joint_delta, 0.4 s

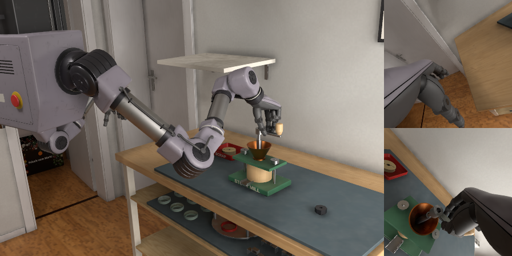R joints 18 40 109 25 -89 15, 528 -493 220, -1 -16 -99, 98 -17 2, 11, tips 15 34 124, 22 60 125, 5 59 125, -12 43 56, -28 40 51. L joints 21 2 108 2 -92 1, 556 282 150, 0 0 -100, -100 0 0, 96, tips 15 12 123, 26 -105 124, 5 -106 125, -16 -106 122, -40 -102 103. Torso joints 524. Base. Camera -636 -1012 641, 77 55 -30, 57 -82 -5

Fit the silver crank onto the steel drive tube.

R490494494492514498489t502518493i499490496m500491496r500500500l500500500 B500500500
